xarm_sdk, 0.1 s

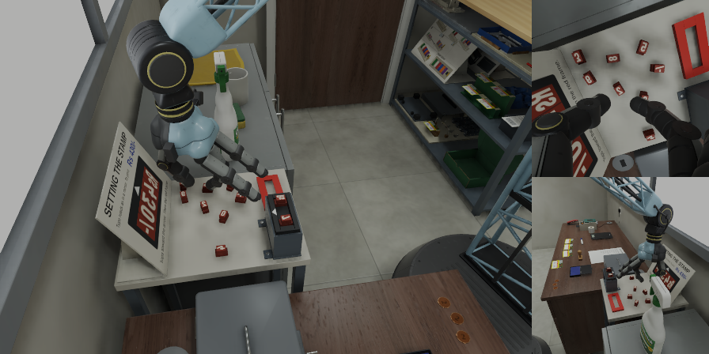R 834 -297 90, -10 -7 -99, -79 61 4, 25, tips 0 -25 176, 30 125 157, 0 23 178, -30 124 157. Camera 931 253 598, -30 -67 -68, -91 41 -1
arm.set_servo_cartesian([834.5, -296.7, 90.4, 177.8, -6.9, -127.1])
arm.set_gripper_position(138)
arm.move_thumb(0.0, -25.2, 175.9)
arm.move_index(30.3, 124.9, 156.8)
arm.move_middle(0.0, 22.9, 177.8)
arm.move_ring(-30.3, 124.4, 157.0)

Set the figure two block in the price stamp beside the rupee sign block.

arm.set_servo_cartesian([834.4, -296.9, 84.2, 178.1, -8.3, -136.6])
arm.set_gripper_position(140)
arm.move_thumb(0.0, -25.0, 175.8)
arm.move_index(30.3, 125.0, 156.5)
arm.move_middle(0.0, 22.4, 177.9)
arm.move_ring(-30.3, 124.3, 157.1)
